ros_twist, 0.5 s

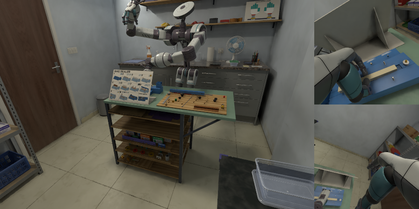R 650 -221 1495, 0 0 -100, 100 0 0, 119, tips 21 -14 152, 30 130 154, 6 130 155. L 658 -110 893, 3 -10 -99, -93 -37 1, 2, tips 25 -41 134, 28 -71 136, 9 -55 79. Base. Camera 1834 1043 1395, -70 -58 -41, -63 78 -4

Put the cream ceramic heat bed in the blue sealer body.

right_twist: {linear: {x: 0.000, y: 0.000, z: 0.000}, angular: {x: 0.00, y: 0.00, z: 0.00}}
right_gripper: {position: 0.119}
right_thumb: {thumb_x: 0.000, thumb_y: 0.000, thumb_z: 0.000}
right_index: {index_x: 0.000, index_y: 0.000, index_z: 0.000}
right_middle: {middle_x: 0.000, middle_y: 0.000, middle_z: 0.000}
left_twist: {linear: {x: 0.004, y: 0.000, z: 0.000}, angular: {x: 0.00, y: 0.00, z: 0.00}}
left_gripper: {position: 0.000}
left_thumb: {thumb_x: 0.000, thumb_y: 0.000, thumb_z: 0.000}
left_index: {index_x: 0.000, index_y: 0.000, index_z: 0.000}
left_middle: {middle_x: 0.000, middle_y: 0.000, middle_z: 0.000}
cmd_vel: {linear: {x: 0.000, y: 0.000}, angular: {z: 0.000}}
